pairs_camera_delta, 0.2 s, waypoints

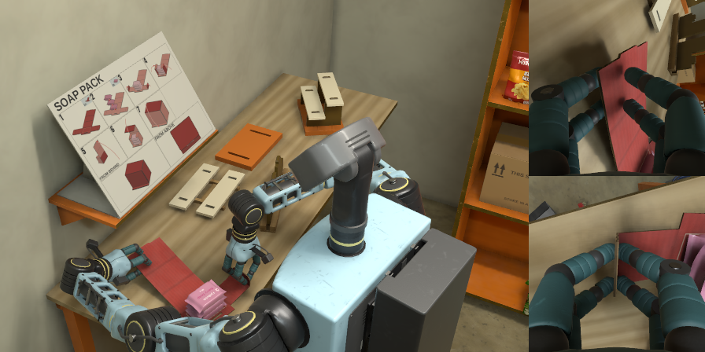R -60 253 1630, -8 81 58, -66 40 -64, 0, tips 19 -6 130, 19 6 131, -19 5 130, -19 -8 128. L -320 220 1645, 47 -4 88, 62 -70 -36, 13, tips 19 15 131, 19 -15 131, -19 -14 131, -19 15 131. Base. Camera 2021, -1 -80 -60

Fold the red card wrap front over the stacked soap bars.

R: position x=-1 y=+1 z=+2 rotation rx=-1.6 ry=+1.3 rz=-1.7 grip=+1 thumb thumb_x=+0 thumb_y=+18 thumb_z=-9 index index_x=+0 index_y=-27 index_z=-17 middle middle_x=+0 middle_y=-22 middle_z=-14 ring ring_x=+0 ring_y=+18 ring_z=-10 | L: position x=+2 y=-4 z=-4 rotation rx=+5.0 ry=+1.5 rz=+3.3 grip=-2 thumb thumb_x=+0 thumb_y=+0 thumb_z=+0 index index_x=+0 index_y=+1 index_z=+0 middle middle_x=+0 middle_y=+0 middle_z=+0 ring ring_x=+0 ring_y=+0 ring_z=+0 | base forward=+0 left=+0 turn_left=+0.0
